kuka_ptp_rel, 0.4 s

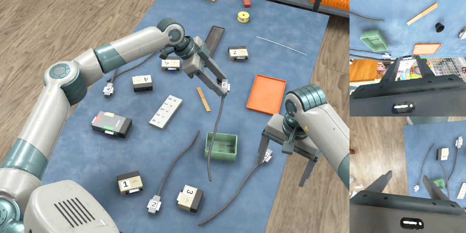R joints 115 37 -99 96 -69 95 -121, 606 -204 225, -1 0 -100, 3 100 0, 109. L joints 92 27 -83 59 110 -64 -36, 846 106 164, 28 -58 -76, 90 43 1, 59. Torso joints 562. Base. Camera -94 -315 1199, 55 35 -76, 55 -84 1

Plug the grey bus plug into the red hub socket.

R: PTP_REL {A1 -3.99, A2 -4.23, A3 -0.86, A4 -5.91, A5 -3.06, A6 -2.48, A7 -0.82}
R: GRIP(99.0)
L: PTP_REL {A1 -1.84, A2 12.11, A3 2.54, A4 11.85, A5 0.96, A6 -2.42, A7 -1.88}
L: GRIP(49.0)
